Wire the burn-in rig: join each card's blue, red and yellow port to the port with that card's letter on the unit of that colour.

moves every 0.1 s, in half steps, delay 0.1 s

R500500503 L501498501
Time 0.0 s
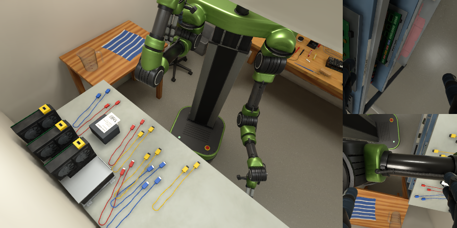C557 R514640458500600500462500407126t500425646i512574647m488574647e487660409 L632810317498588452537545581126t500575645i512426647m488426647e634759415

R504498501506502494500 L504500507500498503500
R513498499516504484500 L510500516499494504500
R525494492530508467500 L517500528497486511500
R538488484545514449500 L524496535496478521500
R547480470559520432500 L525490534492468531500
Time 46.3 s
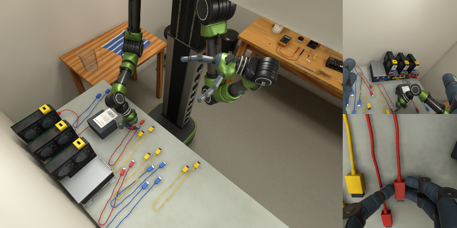C557 R460763399502600504411500546015t500483645i512516646m488515647e460693489 L526625368408529472463466586126t500575645i512426647m488426647e565689408

Rt500526487i500483492m500479490
Rt500535479i500475488m500472485
R501502504t500532480
R501494504t500531481i500475488
R501486504m500472485
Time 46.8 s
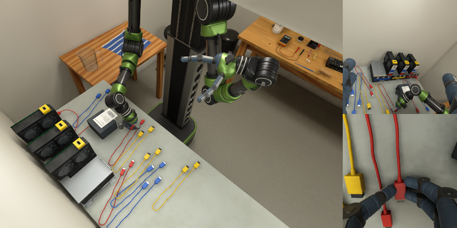C557 R460764399502600504411500546010t500487643i512515645m488513646e460693489 L526625368408529472463466586126t500575645i512426647m488426647e565689408

R500474503t500530482
R500462503
R500458503
R500458503
R500470503
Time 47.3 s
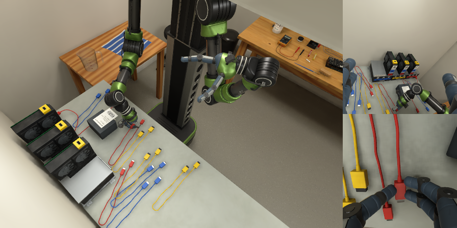C557 R461759400503600504411500546010t500487644i512515645m488513646e460693490 L526625368408529472463466586126t500575645i512426647m488426647e565689408

hold
R500492503
hold
hold
hold
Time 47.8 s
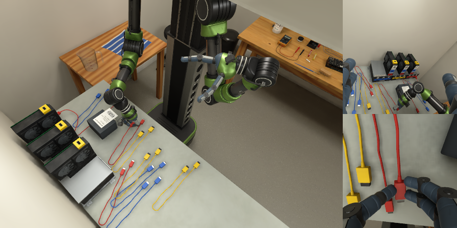C557 R461756400503600505411500546010t500487644i512515645m488513646e460693490 L526625368408529472463466586126t500575645i512426647m488426647e565689408

R494494503496492507500
R487488504490480516500
R476478507479462533500
R466470508469446545500
R459464501465432555500
R453462493465422561500
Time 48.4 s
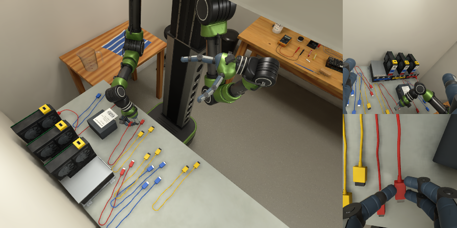C557 R458753400490599496406492532010t500487644i512515645m488513646e462694493 L525625368408529472463466586126t500575645i512426647m488426647e565689408

R452462477467414564500
R453466465472410565500
R453468450476406564500
R455472443483404562500
R456474436490402561500
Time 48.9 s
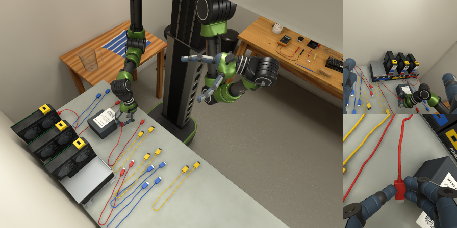C557 R447746393463583458414452481010t500487643i512515645m488513646e464696499 L526625368408529472463466586126t500575645i512426647m488426647e565689408

R455476432497402559500
R446478432504400558500
R438478438510400555500
R424478452518400552500
R410478472524400550500
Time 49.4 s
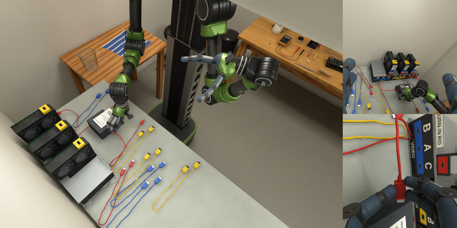C557 R437742380469569435465428440010t500487643i512515645m488513646e461693490 L526625368408529472463466586126t500575645i512426647m488426647e565689408

R397480499531400548500
R387484525538400544500t500529483i500474487m500471484
R381488554544402541500
R376490576551406537500
R373494593555414533500
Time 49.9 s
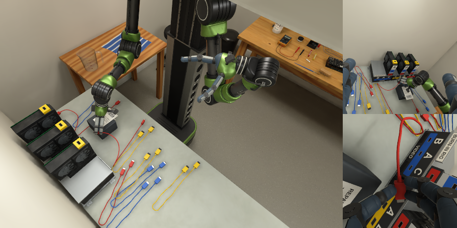C557 R420739380489576436525439424010t500487644i512514645m488513646e456691485 L525625368408529472463466586126t500575645i512426647m488426647e565689408

R370496605559420528500
R370500613557432523500
R371504617554444517500
R373520616548458511500
R376538607542470509500
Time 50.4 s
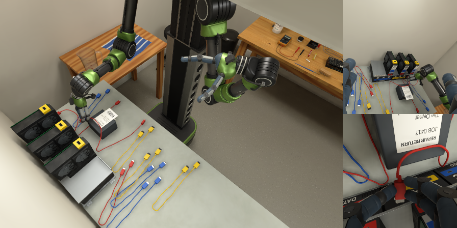C557 R396739399500593464570474434010t500487644i512515645m488513646e448690484 L526625368408529472463466586126t500575645i512426647m488426647e565689408

R384560585531482506500
R394574558523490503500
R412572525513498501500
R429558500507500501500
R452538486
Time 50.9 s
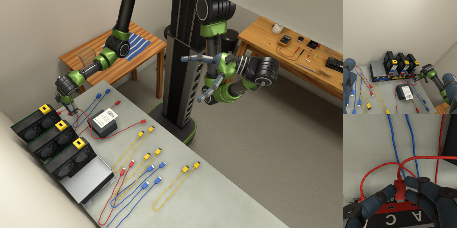C557 R373751414501599485579490440010t500487644i512515645m488513646e437685480 L525625368408529472463466586126t500575645i512426647m488426647e565689408

R469520486
R484510490
hold
R497500500
hold
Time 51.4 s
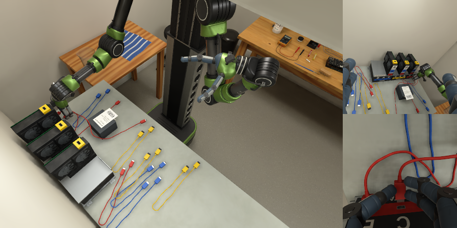C557 R368755411501599485579490440010t500487644i512515645m488513646e434682476 L526625368408529472463466586126t500575645i512426647m488426647e565689408

hold
hold
R496498496
R492498492
R489498486
R487500487
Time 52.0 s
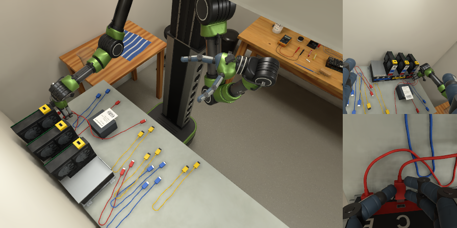C557 R367755410500599485579491440010t500487644i512515645m488513646e433681475 L525625368408529472463466586126t500575645i512426647m488426647e565689408

R490502490
R490506493t500529484i500474486
R490506493
R487500490
R482498482499500501500
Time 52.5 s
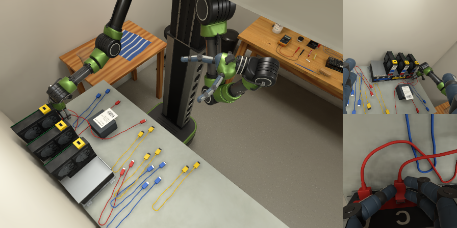C557 R365755408501599485579491440010t500487644i512515645m488513646e431678472 L525625368408529472463466586126t500575645i512426647m488426647e565689408

R475498475497500503500
R475498475
R479498479t500531481i500475488m500472486
R492498494
R503498506499500501500
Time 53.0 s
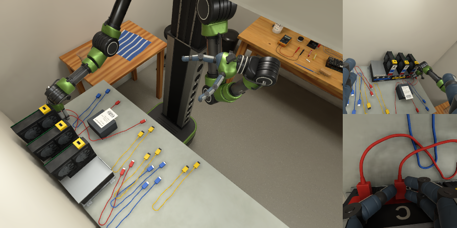C557 R364755406500599486579491440010t500487643i512515645m488513646e428674469 L526624369408529472463466586126t500575645i512426647m488426647e565689408

R504498507500500500500
hold
hold
hold
hold
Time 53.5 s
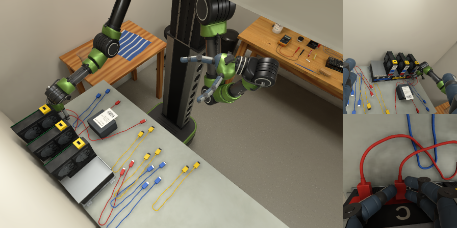C557 R364755407500599486579491440010t500487643i512515646m488514647e429677470 L525625368408530472463466586126t500575645i512426647m488426647e565689408

hold
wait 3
R504498504
hold
hold
hold
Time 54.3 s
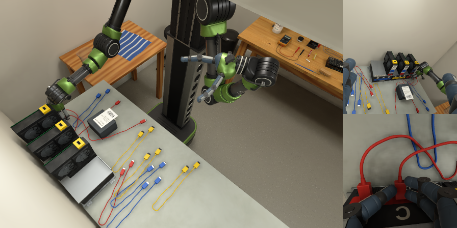C557 R364755407500599486579491440010t500487643i512515646m488514647e430677471 L525625368409529472463466586126t500575645i512426647m488426647e565689408

Rt500524488i500480492m500478490
Rt500508497i500493498m500492498
Rt500499500i500501500m500501500
Rt500498500i500502500m500502500
Rt500498500i500503500m500503500
Rt500498500
R501500504
Rt500499499
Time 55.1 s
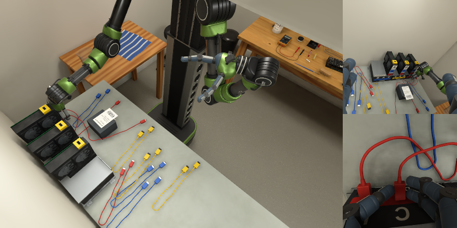C557 R364755407500599486579491440018t500483644i512518646m488517647e430677471 L526625368408529472463466586126t500575645i512426647m488426647e565689408

hold
Rt500499500m500503499
Rt500498501i500501500
R503490506t500497502
R507478510t500496501i500503500m500503500
R518462524496504501500t500496501
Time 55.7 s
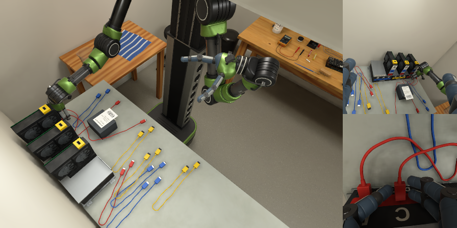C557 R365755407500599486579491440022t500480645i512519646m488520646e430677471 L525625368408529472463466586126t500575645i512426647m488426647e565689408

R531448540489512500500
R542448554475530500500
R548456562459548499500
R549470566446568497500
R551480568439584493500
